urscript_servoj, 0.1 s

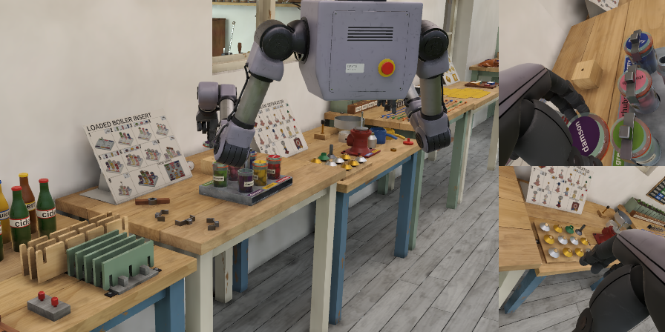R joints 14 19 127 17 -98 11, 496 -330 317, 6 0 -100, 100 0 6, 96, tips 15 -12 123, 26 105 124, 5 106 125, -16 106 122, -40 102 103. L joints 7 18 113 20 -81 0, 503 334 200, 0 0 -100, -99 13 0, 50, tips 12 -14 124, 23 -78 125, 5 -80 125, -12 -44 56, -28 -40 51. Torso joints 732. Base. Camera -1563 607 709, 94 -19 -28, -19 -98 2
servoj([0.2449, 0.3337, 2.2083, 0.3018, -1.7141, 0.1997]) # right
rq_move(0) # right
set_thumb([0.015, -0.012, 0.123]) # right
set_index([0.026, 0.105, 0.124]) # right
set_middle([0.005, 0.106, 0.125]) # right
set_ring([-0.016, 0.106, 0.122]) # right
set_little([-0.040, 0.102, 0.103]) # right
servoj([0.1172, 0.3083, 1.9698, 0.3417, -1.4159, 0.0055]) # left
rq_move(122) # left
set_thumb([0.012, -0.014, 0.124]) # left
set_index([0.023, -0.078, 0.125]) # left
set_middle([0.005, -0.080, 0.125]) # left
set_ring([-0.012, -0.044, 0.056]) # left
set_little([-0.028, -0.040, 0.051]) # left
set_torso([0.732])
set_base([0.000, 0.000, 0.0000])

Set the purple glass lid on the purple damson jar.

servoj([0.0788, 0.2846, 1.9988, 0.3853, -1.4113, -0.0977]) # left
rq_move(163) # left
set_thumb([0.019, -0.062, 0.107]) # left
set_index([0.021, -0.053, 0.119]) # left
set_middle([0.005, -0.055, 0.117]) # left
set_base([0.000, 0.000, -0.0001])
